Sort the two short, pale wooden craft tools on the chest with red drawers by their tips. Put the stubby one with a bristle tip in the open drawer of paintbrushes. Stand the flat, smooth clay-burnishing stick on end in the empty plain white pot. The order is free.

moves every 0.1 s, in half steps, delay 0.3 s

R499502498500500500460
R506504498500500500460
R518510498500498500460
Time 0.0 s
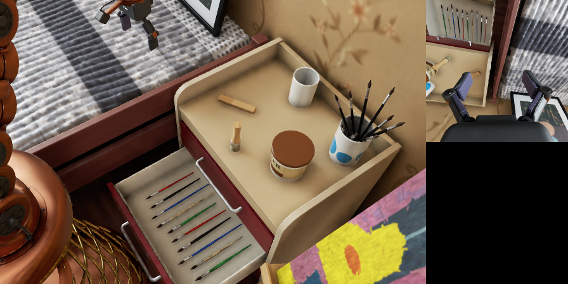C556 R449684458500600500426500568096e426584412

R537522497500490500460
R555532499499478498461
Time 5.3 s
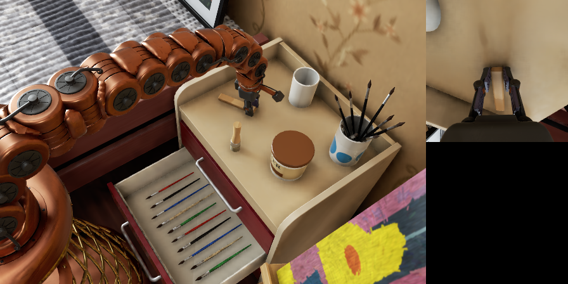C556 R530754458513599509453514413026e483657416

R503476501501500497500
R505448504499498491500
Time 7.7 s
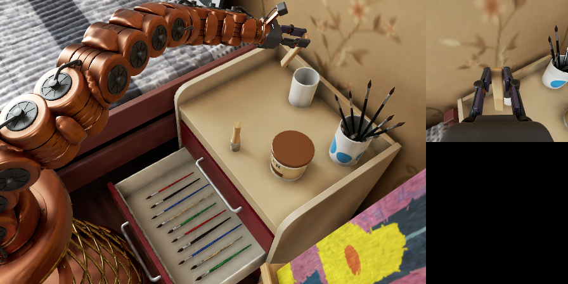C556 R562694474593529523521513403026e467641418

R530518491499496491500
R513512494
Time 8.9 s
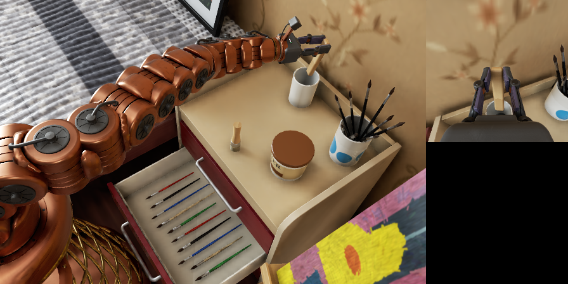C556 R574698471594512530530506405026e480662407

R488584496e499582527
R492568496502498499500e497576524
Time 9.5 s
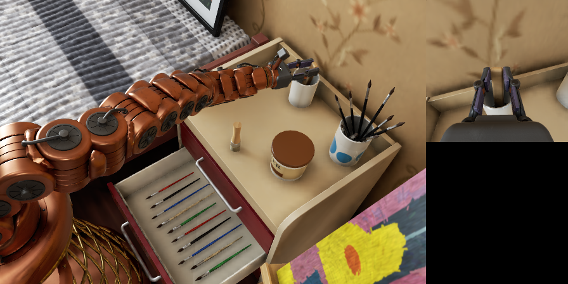C556 R572722471593507536536506407026e480681407

R497508499e494536516
R497504499501500502512e495530518
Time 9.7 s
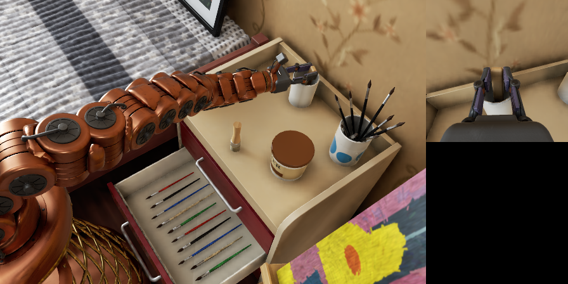C556 R571726471593507536536506407026e480683409

Re496528512
hold
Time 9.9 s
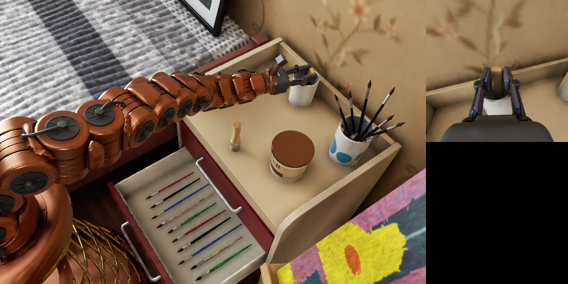C556 R571727471593507536536506407026e479685410

hold
hold
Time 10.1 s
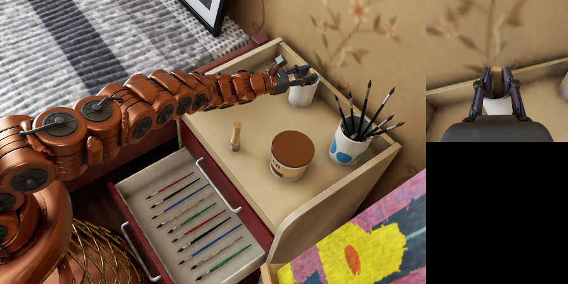C556 R571727471593507537536506407030e479684411

hold
hold
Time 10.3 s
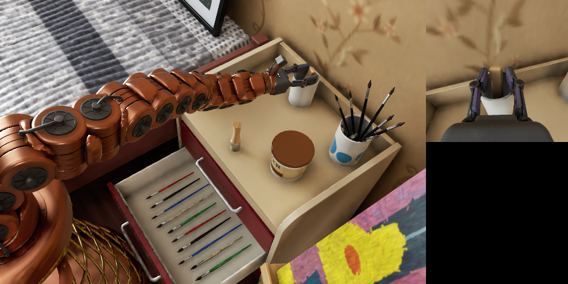C556 R571727471593507537536506407038e479684411

hold
R498498497
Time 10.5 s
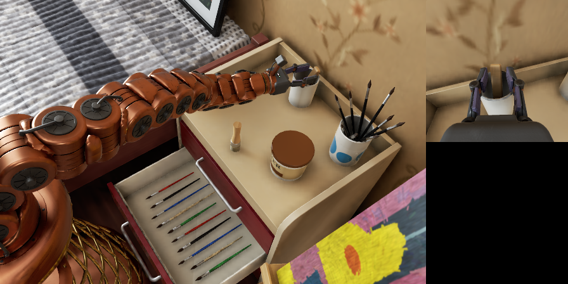C556 R571727471593507537536506407038e479684411

hold
hold
hold
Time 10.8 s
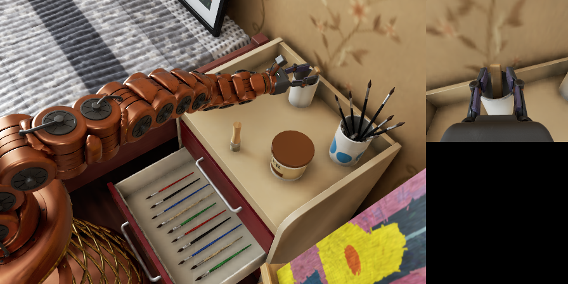C556 R571727471593507536536506407038e479684411

hold
R489496495
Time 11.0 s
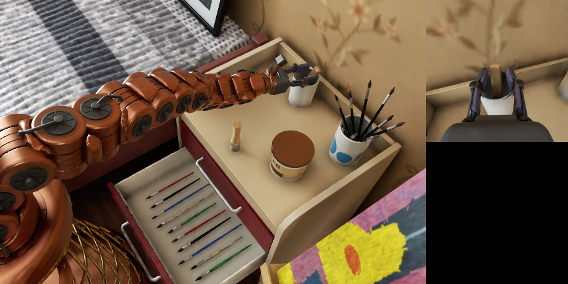C556 R571727471593507536536506407038e479683411

R476488490
R457480483500502500500
R441480478500504500500
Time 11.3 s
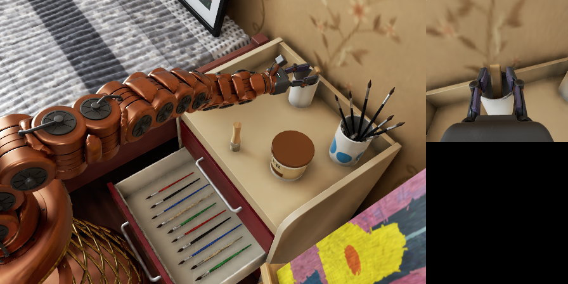C556 R571727471593507536536506407038e479683411

R424478470500512500500
R411482462499524498513
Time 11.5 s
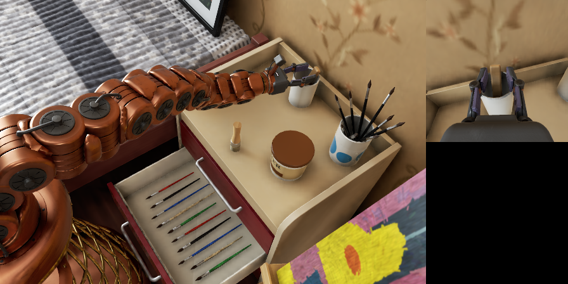C556 R569725470593507537536506407038e478680411

R401488462498530497500
R398498461496532498500
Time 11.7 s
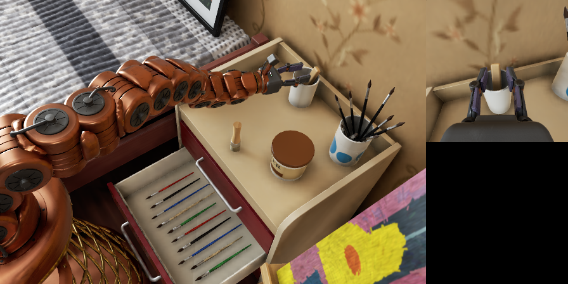C556 R563723468593507536536506407038e475674412

R396502462496534498500
R394504466498534497500
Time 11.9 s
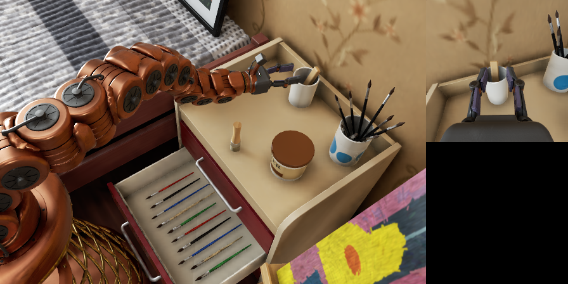C556 R554720464595506530529505405038e467668416

R396512458498536497500
R400520450498534497500
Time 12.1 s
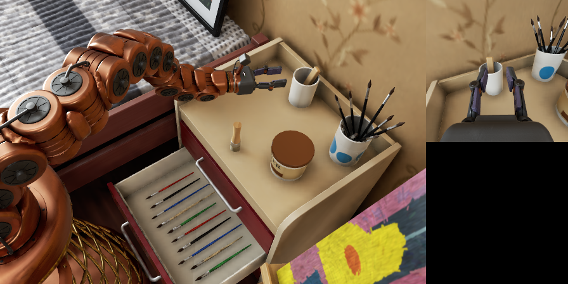C556 R544720459598506519519504402038e457665422

R409530441498534497500
R417538433496534498500
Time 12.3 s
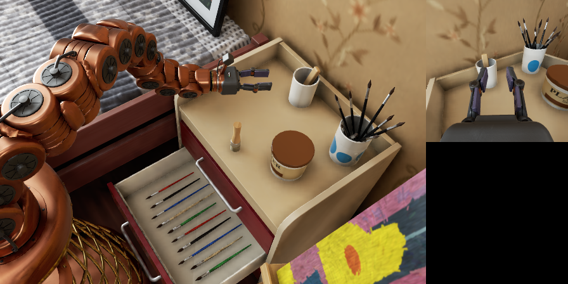C556 R534719456600505508508503400040e446664428

R425544426496534498500
R432546423498534497500
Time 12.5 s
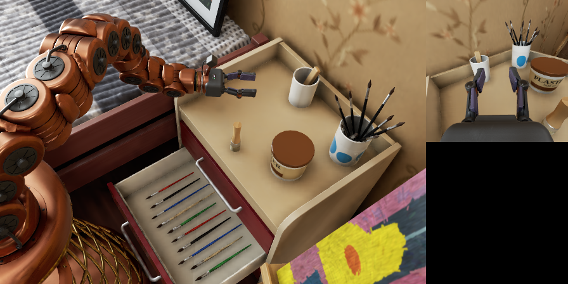C556 R523721451600504497497502400051e437665432

R447546427498528497500
R462542434498520497500
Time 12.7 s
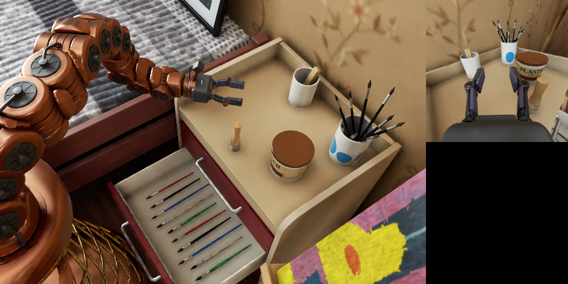C556 R515724444599503486486501401051e431668435

R483534451499512498500
R498522470
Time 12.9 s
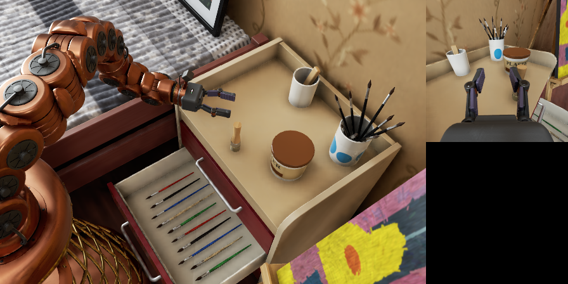C556 R508729437597502475475501403051e427672436

R504510485
hold
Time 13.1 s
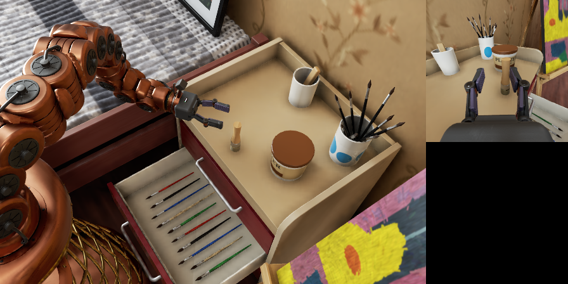C556 R504733430595500468468500405051e425676436

hold
hold
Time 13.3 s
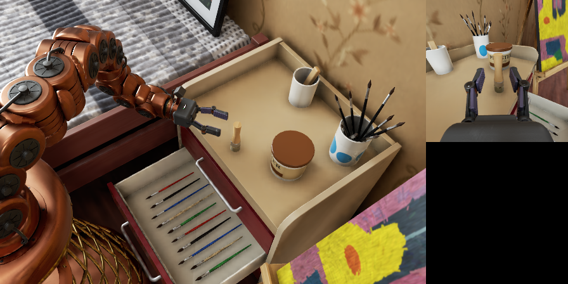C556 R504735427594500466466500406051e426679436

R511504495
R525508490
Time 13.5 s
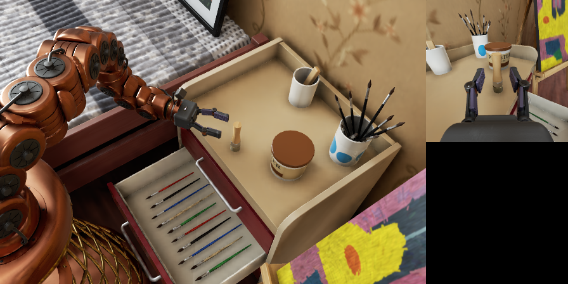C556 R504736426594500466466500406051e426679435

R536510485
R540512484
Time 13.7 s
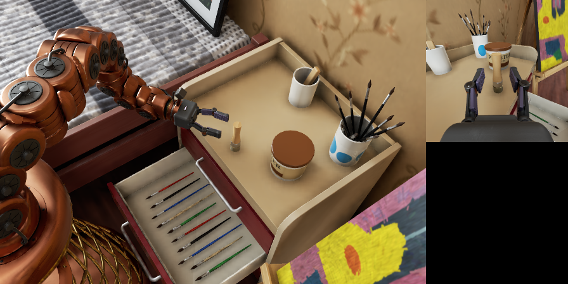C556 R504736426594500466466500406051e426679435

R536512485
R524508489498500501460
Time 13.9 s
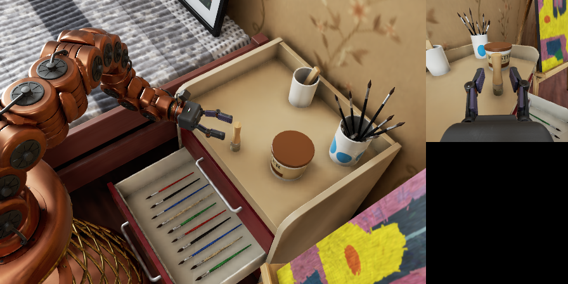C556 R508736425594500465465500406051e429680435

R511504495499498503460
R503504498501498502460
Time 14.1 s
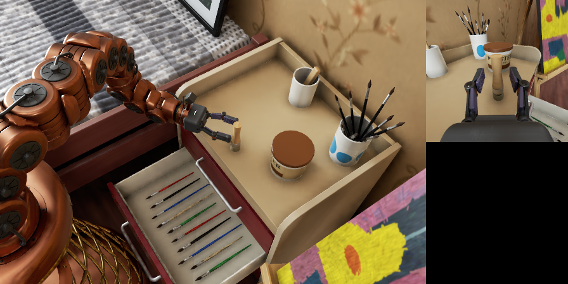C556 R512738423594500465465500406051e433681433

R499504498500500500460
R497502499500500500462
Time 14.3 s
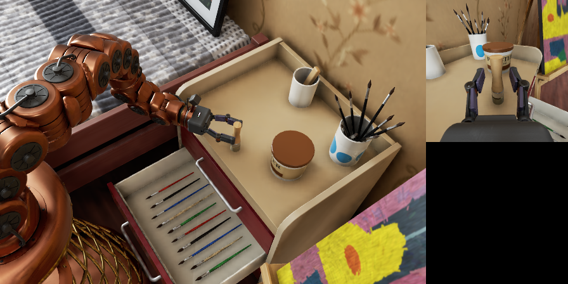C556 R515738422594500465465499406048e436682432

hold
hold
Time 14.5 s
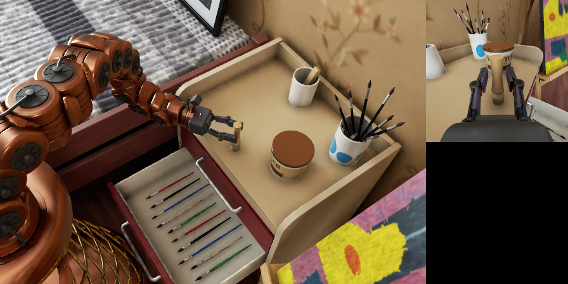C556 R515738422594500466466500406033e436681432

R499502498
hold
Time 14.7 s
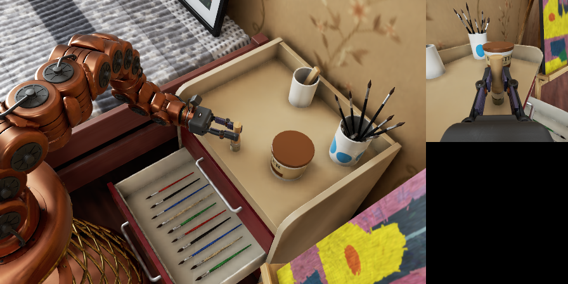C556 R515738422594500466466500406020e436682432

hold
hold
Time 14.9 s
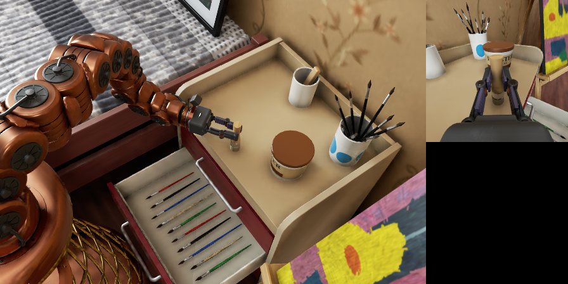C556 R515738422594500466466500406020e436681432

hold
R497502499
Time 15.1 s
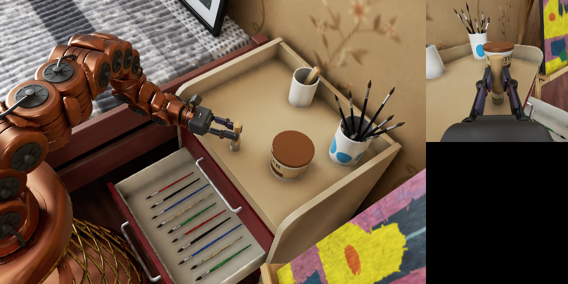C556 R515738422594500466466500406019e436681432

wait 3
R496490498
R492478496
R478468489501500502500
R460466481502502506500
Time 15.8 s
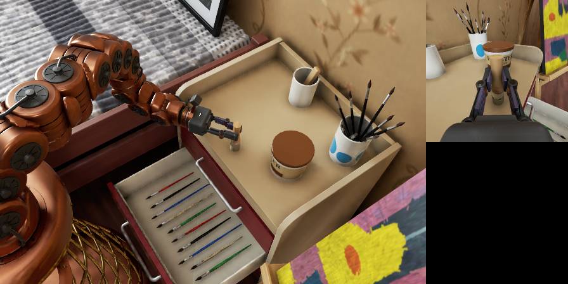C556 R515738422594500466466500406019e436682432

R436482471505502514500
R422506461509502523500
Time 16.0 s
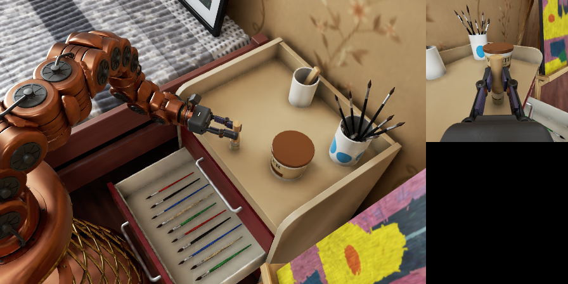C556 R514736422594501466466500406019e435679432

R420530461512502531500
R427550461512504535500
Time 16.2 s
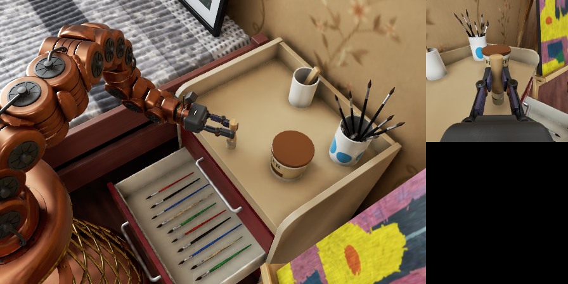C556 R510732420594503466466500406019e431674433

R440566466513504537500
R450578466513504540500
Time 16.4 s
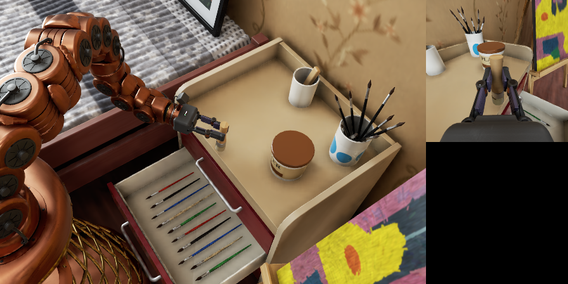C556 R503732417594510467467500406019e424668433

R464586472513504540500
R474592477512502538500
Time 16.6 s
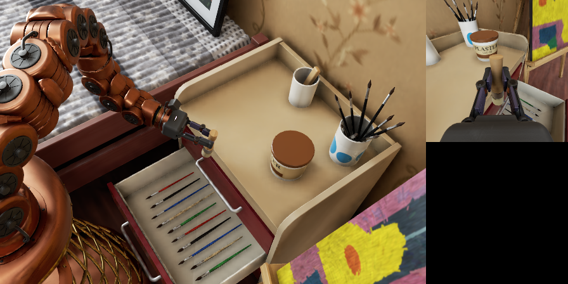C556 R495737413592523467466500406019e417665433

R484596480513502537500
R488596482514502539500
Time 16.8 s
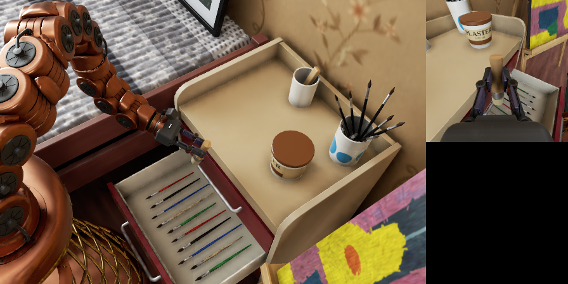C556 R490745409587536468465500406019e416664432

R490594482514502539500
R491592484514500539500
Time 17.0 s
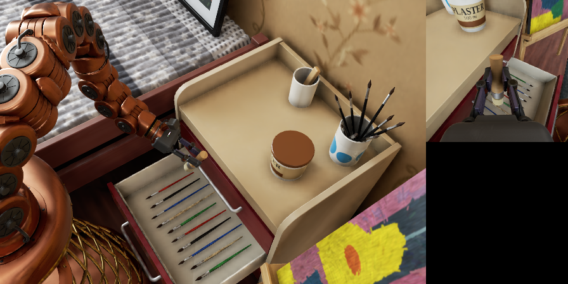C556 R487754407582548468464499407019e418665431

R490592482514500539500
R489592484514500539500
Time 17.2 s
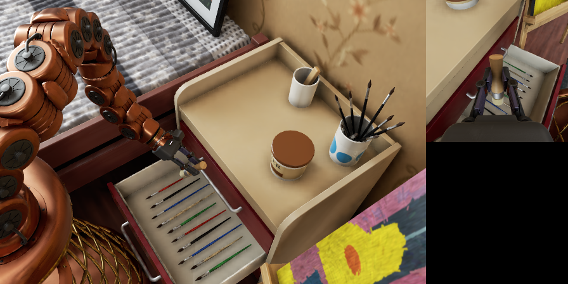C556 R486764405574560470464499407019e423667428

R484590484516500537500
R479590483516502537500
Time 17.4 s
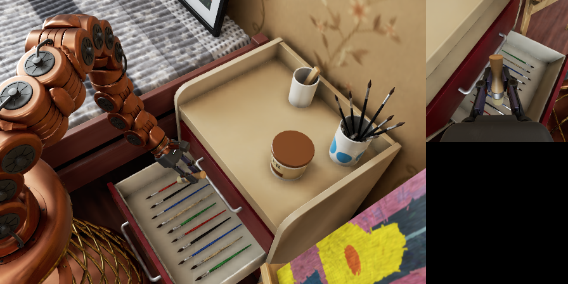C556 R485774404566570473463498407019e430670425

R472588480516502537500
R468584478515500536500
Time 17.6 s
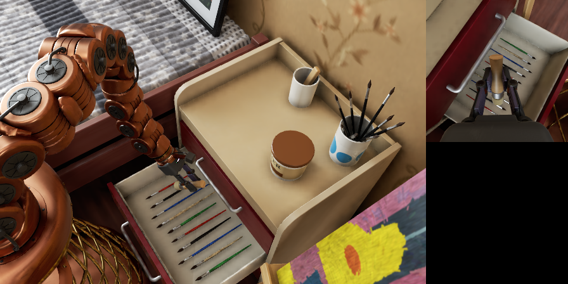C556 R484783402556580476463498407019e438673421

R460580477516500537500
R455578477516500537500
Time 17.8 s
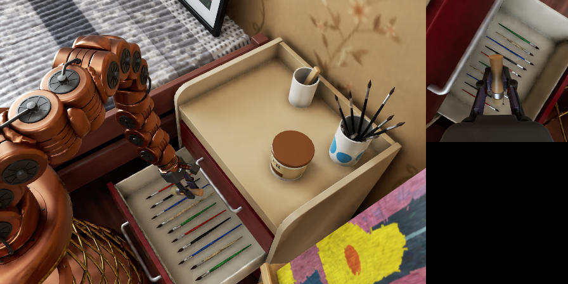C556 R482793400545587480463498407019e446677416

R455576477515502536500
R450580474513502537500
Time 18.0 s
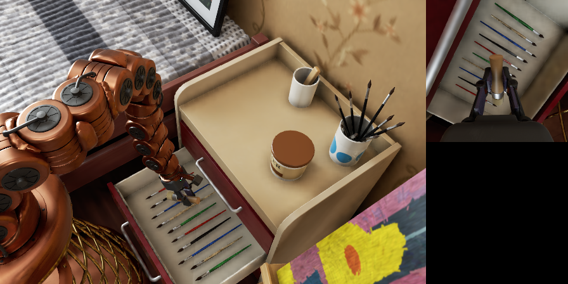C556 R479802398533593484463497407019e453682410

R459576475512500528500
R464572479509500520500
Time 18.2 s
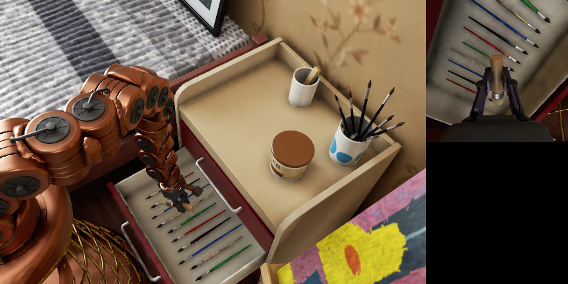C556 R474810396521597489463497407019e461687403

R478554486
R486536487502500503500
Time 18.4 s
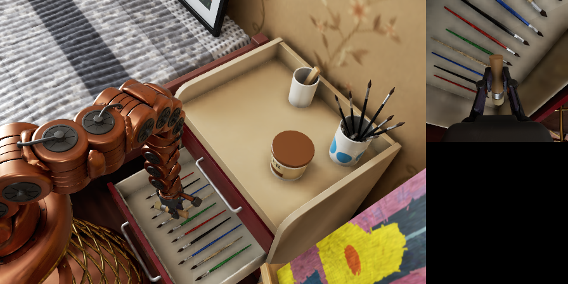C556 R469818394508599493462496407019e468694396

R495516493
hold
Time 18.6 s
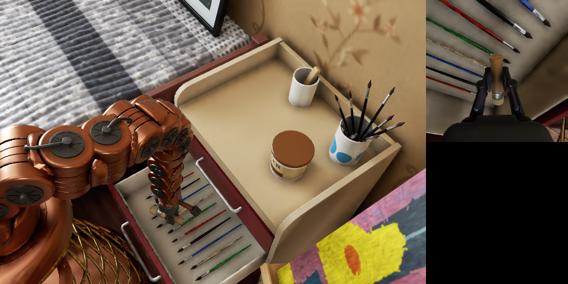C556 R465826392500600496463496407019e472702391

hold
hold
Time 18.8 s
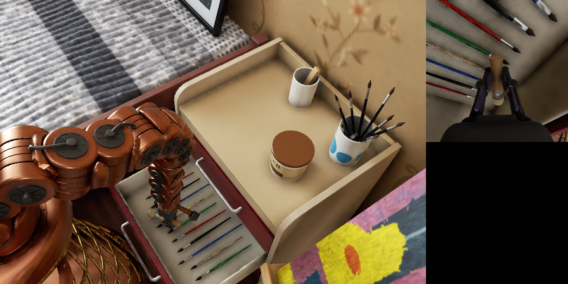C556 R464830391498600497463496407019e472706389

R497502495
R497506495
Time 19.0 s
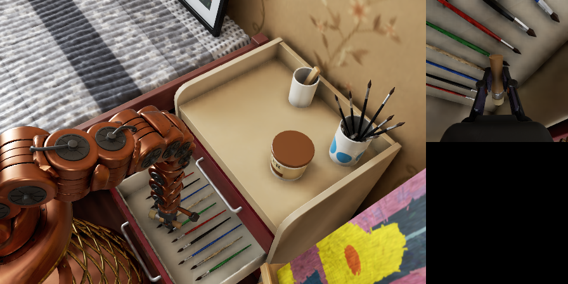C556 R464831391498600497463496407019e472707388

R495510496
R495510496
R495510493
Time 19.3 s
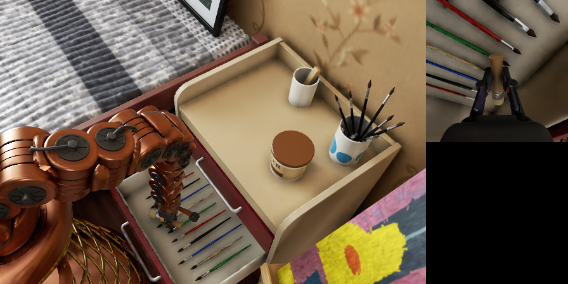C556 R464831391498600497463497407019e472707388

R495510493
R494512495
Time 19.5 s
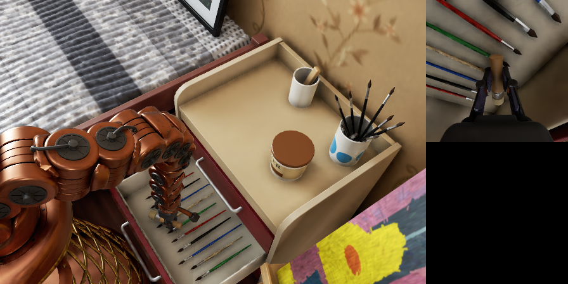C556 R464832392498600497463497407019e472708388

R494512495e490518528
R493512493e489516530
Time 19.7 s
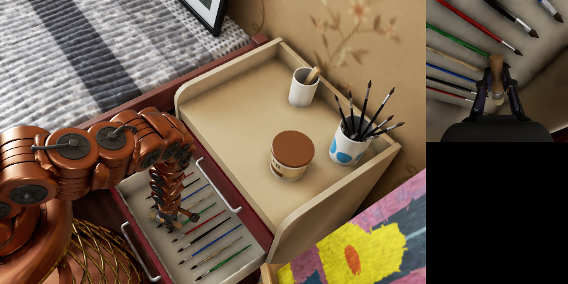C556 R464833391498600497463497407019e472709388

R493510493e490516524
R495500496e495506513
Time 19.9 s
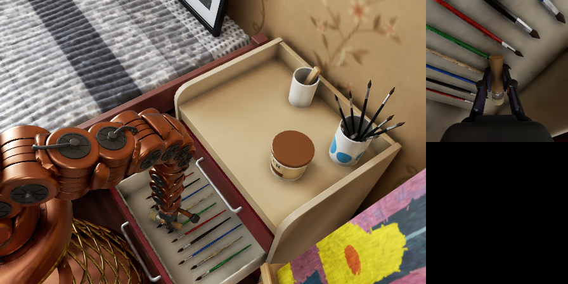C556 R464834392498600497463497407019e472710388

R495498496e493502515
hold
